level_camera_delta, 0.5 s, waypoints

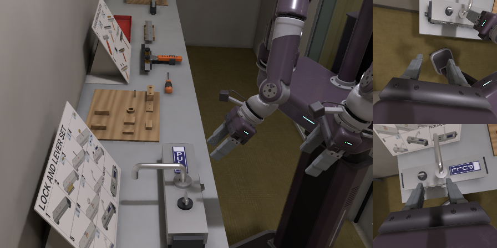R 133 654 858, -58 81 -6, -8 1 100, 54. L 322 533 684, -33 93 14, 4 -14 99, 60. Base. Camera 879, 5 56 83, 100 -8 0

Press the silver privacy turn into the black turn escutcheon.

R513475528501501500500 L500500500500500500500 B500500500
